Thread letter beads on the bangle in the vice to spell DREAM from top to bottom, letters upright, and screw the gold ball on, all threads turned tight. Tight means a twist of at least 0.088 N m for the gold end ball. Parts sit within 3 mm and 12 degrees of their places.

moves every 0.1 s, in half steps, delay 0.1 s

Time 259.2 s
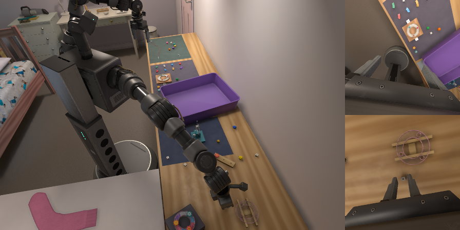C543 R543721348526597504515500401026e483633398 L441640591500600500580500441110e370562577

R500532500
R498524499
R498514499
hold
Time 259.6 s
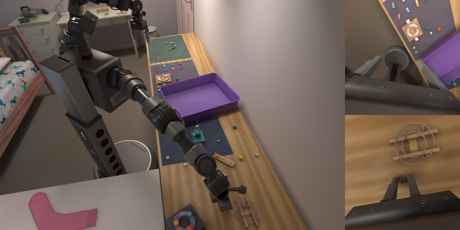C543 R543727348526597504514500401026e483638398 L441640591500600500580500441110e370562577

hold
hold
R500500500500500500482
hold
hold
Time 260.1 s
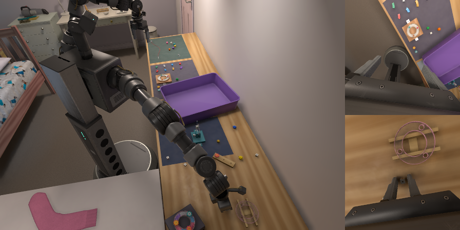C543 R543728348526597503514500401026e483638397 L441640591500600500580500441110e370562577

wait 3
R500500500500500500496
hold
hold
R499482502
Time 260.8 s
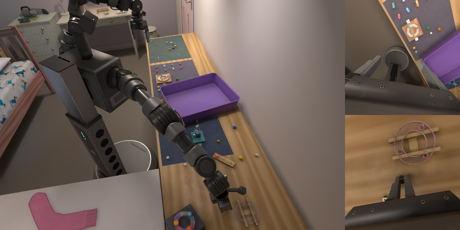C543 R543728348526597504514500401011e483638398 L441640591500600500580500441110e370562577

R497462507
R491434525500502500500e479424497
R490412548e466394502
R487400573e460376511
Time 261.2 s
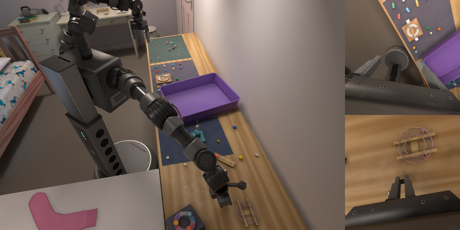C543 R542719351526597503513500401011e481630397 L441640591500600500580500441110e370562577

R484404589
R483410597502512501500
R481416601502526501500
R480422603502538501500
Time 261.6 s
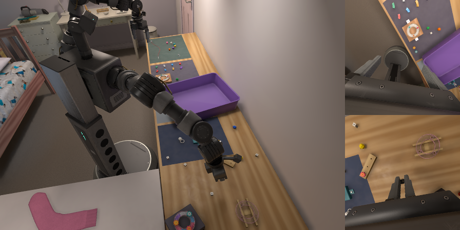C543 R539697372526597500504499400011e470600403 L441640591500600500580500441110e370562577

R477426606502546501500
R476432608503552499500
R476436608503558499500
R477442610502562501500
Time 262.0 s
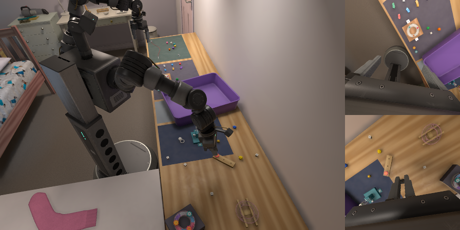C543 R535684391526596493474500403011e463587408 L441640591500600500580500441110e370562577

R476448612502562501500
R475454616502564501500e501460547
R473460619502566501500e511480529
R472472621502566501500e529506509
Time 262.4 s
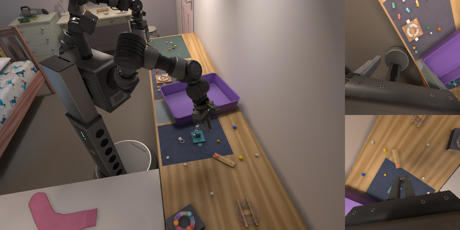C543 R529673418519596481431500427011e461575420 L441640592500600500580500441110e370562576

R471486623502564501500e553528495
R474508622502560501500e573532508
R476530617502556501500e586522534
R478562598502550501500e592526543
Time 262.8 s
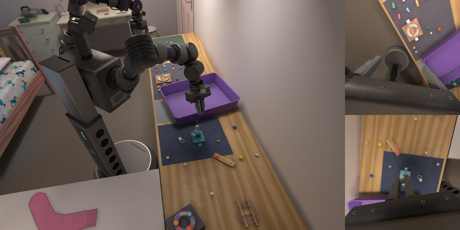C543 R524672439512596475410500457011e470579420 L441640591500600500580500441110e370562577

R482586575504544502500e593540537
R489590543504532502500
R495574520502520501500
R497548507503510499500
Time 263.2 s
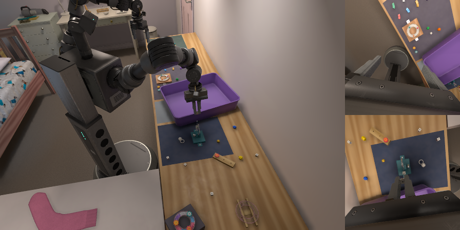C543 R521690453504596474401500484011e491588429 L441640591500600500580500441110e370562577

R497524503
R497506501500502500500
hold
hold
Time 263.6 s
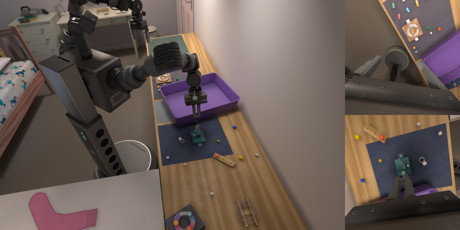C543 R521693453504597474401500486011e492590428 L441640591500600500580500441110e370562577

hold
hold
R500500500
hold
hold
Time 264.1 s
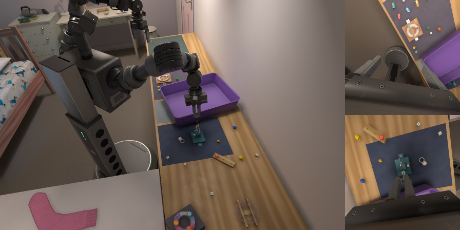C543 R521693453503597474401500486011e493590428 L441640591500600500580500441110e370562577

hold
R500504496
R500508491
R499512487
R499514487
